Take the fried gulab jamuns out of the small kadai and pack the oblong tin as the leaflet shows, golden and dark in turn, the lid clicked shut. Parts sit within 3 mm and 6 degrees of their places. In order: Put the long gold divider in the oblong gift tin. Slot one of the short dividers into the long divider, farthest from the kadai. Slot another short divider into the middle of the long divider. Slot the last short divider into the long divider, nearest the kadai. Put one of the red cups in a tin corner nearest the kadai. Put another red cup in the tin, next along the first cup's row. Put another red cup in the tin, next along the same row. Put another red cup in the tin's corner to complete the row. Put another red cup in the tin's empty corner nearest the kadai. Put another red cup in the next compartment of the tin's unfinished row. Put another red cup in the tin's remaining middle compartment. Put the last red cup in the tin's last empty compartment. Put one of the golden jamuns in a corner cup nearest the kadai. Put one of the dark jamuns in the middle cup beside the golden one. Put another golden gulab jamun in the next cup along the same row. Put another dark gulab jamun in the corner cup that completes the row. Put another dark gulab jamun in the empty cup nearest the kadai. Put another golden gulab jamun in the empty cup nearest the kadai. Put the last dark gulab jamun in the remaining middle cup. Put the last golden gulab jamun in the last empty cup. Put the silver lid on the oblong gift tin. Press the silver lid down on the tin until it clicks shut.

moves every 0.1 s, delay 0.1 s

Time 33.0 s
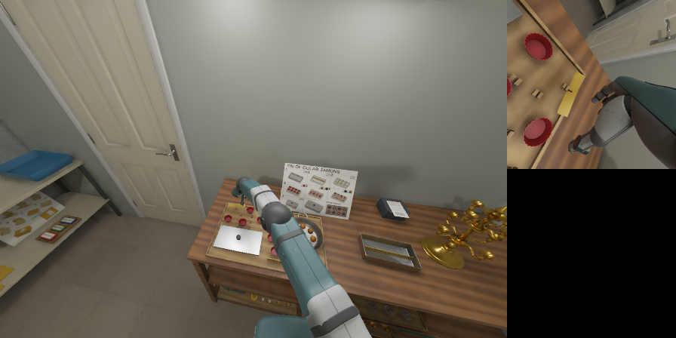C539 R487701427539589525416523549052t515501624i515592625m506543574e522612326

R500502501496517509500t500513500i500487500
R501502501496517509500t500513500i500487500
R501501501496517509500t500511500i500488500
R501502500496517509500t500509500i500489500
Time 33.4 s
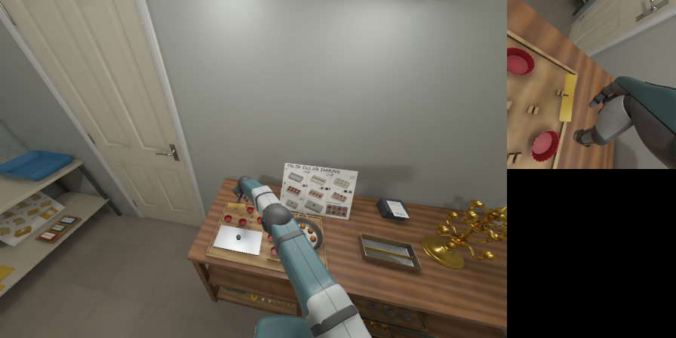C539 R487702427531595511428516568030t515515624i515578625m506543574e523615327

R500502501496517509500t500508500i500495500
R500502501496517509500t500502500i500495500
R501502500496517509500t500503500
R501502500497517509500t500503499i500495499m500500499
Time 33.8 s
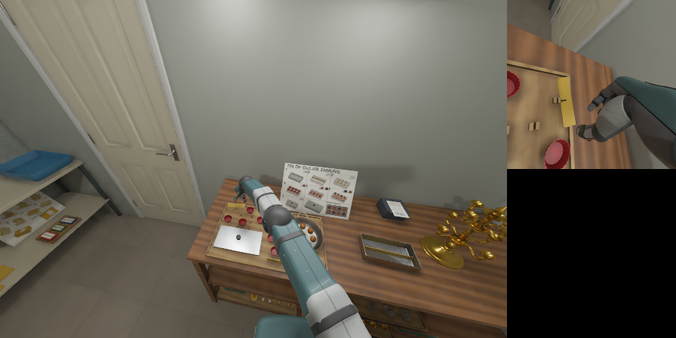C539 R487703426519598498445512583019t515523625i515570625m506543574e524617327

R501502500497517509500t500501500i500499500m500501500
R501502501496517509500t500504499i500496499
R501502501496517509500t500500501i500501500
R501503500497517509500
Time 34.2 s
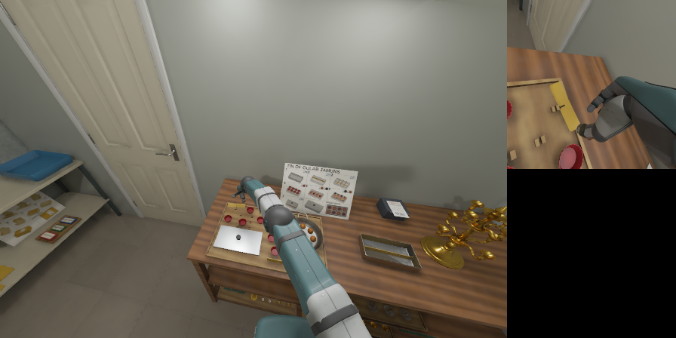C539 R486704426504599490466511594015t515525624i516566625m506544574e525617328

R502502500497517509500t500499500
R502502500496517509500m500499500
R501502500496517509500
R501503499497517509500
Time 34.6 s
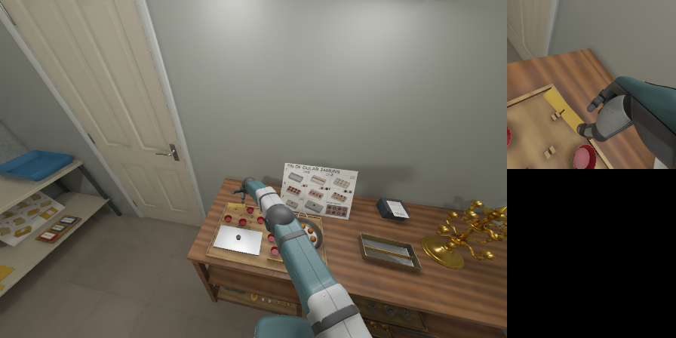C539 R486705426488598485489513599016t515525624i516568625m506544575e525617328

R501503499497517509500
R502503499496517509500
R502503499497514507500
R501501500498508504500
